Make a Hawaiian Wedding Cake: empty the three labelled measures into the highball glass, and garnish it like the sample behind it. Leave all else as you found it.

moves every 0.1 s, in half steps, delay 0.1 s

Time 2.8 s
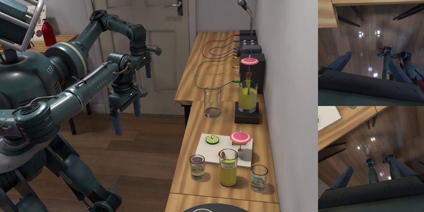C529 R462641471500600500455500411110e416599411 L469645556500600500456500410110e423589616

hold
B501501501
B503504502
B506509504
B509513505
B512517507
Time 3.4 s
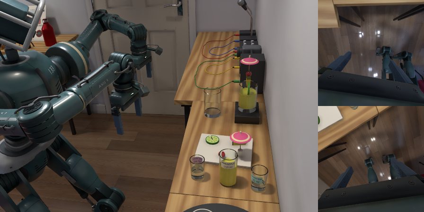C529 R464641472501600500455500411110e419599412 L471644557500600500456500410110e424589617

B514521509
B517525511
B519529513
B521531514
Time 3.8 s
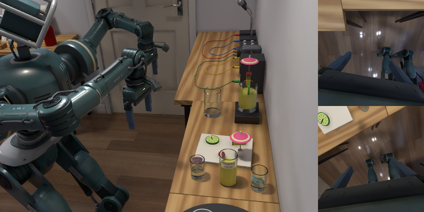C529 R473641480500600500458500409110e430599419 L478644565500600500458500409110e430589624

B523534515
B525536516
B526538517
B526539517
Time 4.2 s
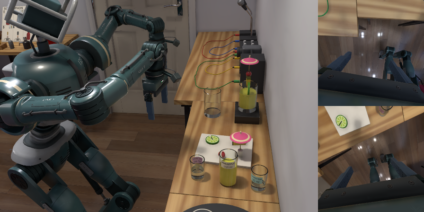C529 R491641495500600500462500407110e453599434 L492645581500600500463500407110e442589638

B526540517
B527540518
B527539518
B526538517
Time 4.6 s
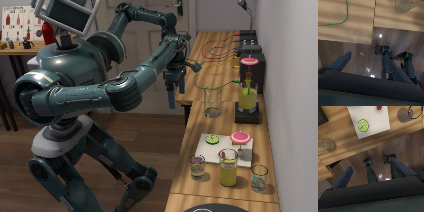C529 R506641510500600500466500406110e469599445 L503645595500600500467500406110e450589649

B525537516
B524536516
B523534515
B521531514
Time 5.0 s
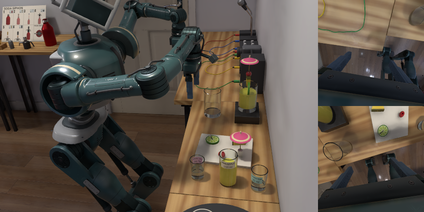C529 R522641526500600500471500404110e488599459 L515644611500600500472500404110e459589662

B519527512
B516524511
B514520509
B511517507
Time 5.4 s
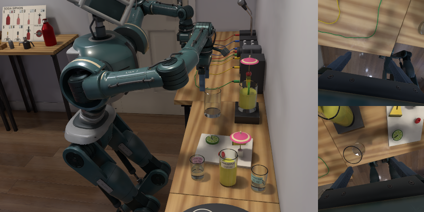C529 R534641539500600500475500403110e502599471 L524645624500600500476500403110e466589673

B509513505
B506508504
B503504502
hold
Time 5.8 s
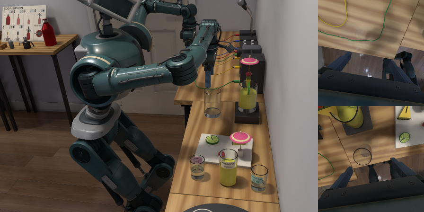C529 R539641546500600500476500403110e509599477 L528645631500600499477500403110e469589678

hold
hold
hold
E495500
E477502
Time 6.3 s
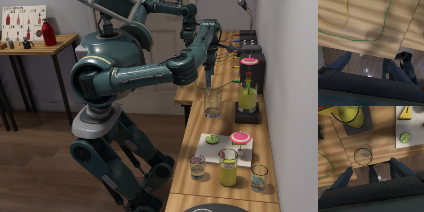C529 R539641546500600500476500403110e509599477 L527645631500600500477500403110e469589678

E447504
E412506
E382508
E362510
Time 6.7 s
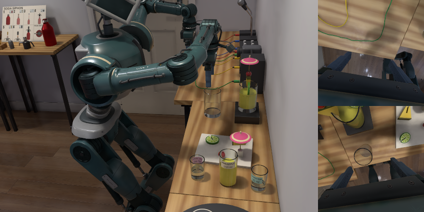C529 R539641546500600500476500403110e509599477 L528645631500600500477500403110e469589678

E355510
E362510
E382508
E414506
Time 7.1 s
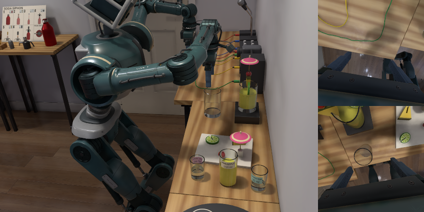C529 R539641546500600500476500403110e509599477 L528645631500600500477500403110e469589678

E450504
hold
hold
hold
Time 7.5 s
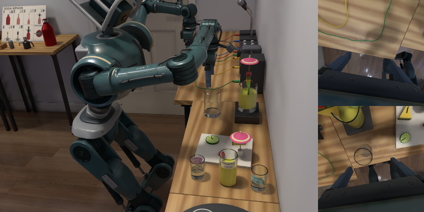C529 R539641546500600500476500403110e509599477 L528645631500600500477500403110e469589678

hold
hold
hold
R503498477500500500469
R505498450
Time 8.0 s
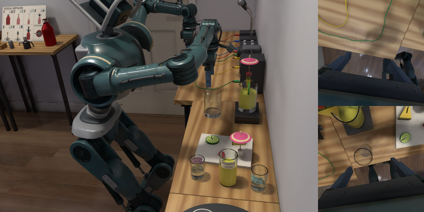C529 R539641546500600500476500403109e509599477 L528645631500600500477500403110e469589678

R504498418
R503498400499500498500
R500500391499500494500
R494502389497500490500e454502408
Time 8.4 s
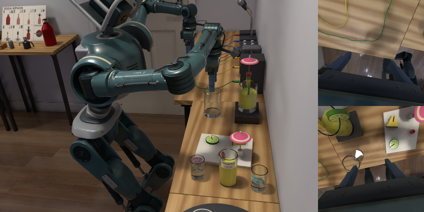C529 R540641528502600500476500403079e505600465 L528645631500600500477500403110e469589678

R490506390496502489500e444500407
R488508391495502487500
R485510390495502484500
R483512391494502483500
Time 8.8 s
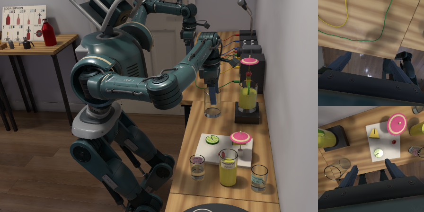C529 R539642505511599497475500403079e494601445 L528645631500600499477500403110e469589678

R482514392493502481500
R481516395492502479500
R480518393492502479500
R481520395494502478500e395518442
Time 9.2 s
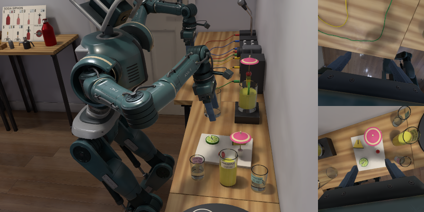C529 R535645482526596493474500403079e477605429 L528645631500600499477500403110e469589678

R484526395493502476500e387516449
R485530397492502475500
R493536399492502472500
R500540407491502470500
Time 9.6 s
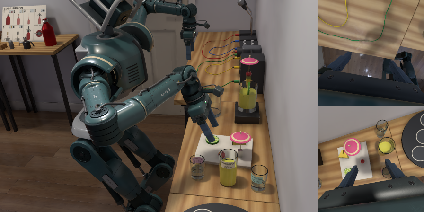C529 R532652457545588487473500404079e448611417 L527645631500600499477500403110e469590678

R510538431493502476500
R515530458495500484500
R512518481498500492500
R506506494
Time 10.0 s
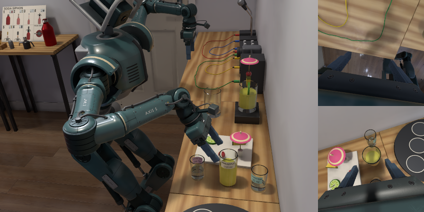C529 R534658447555582484472500404079e439613416 L528645631500600500477500403110e469590678

R502502499499502498500
hold
R500500500500500500500
hold
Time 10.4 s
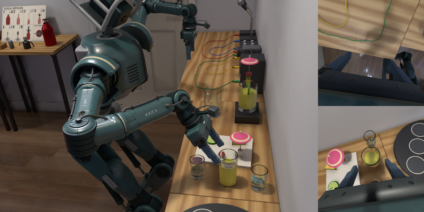C529 R534659446556581483472500404079e439614416 L528645631500600500477500403110e469590678

hold
R500500500
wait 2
R510514494
R522530487
R528544485
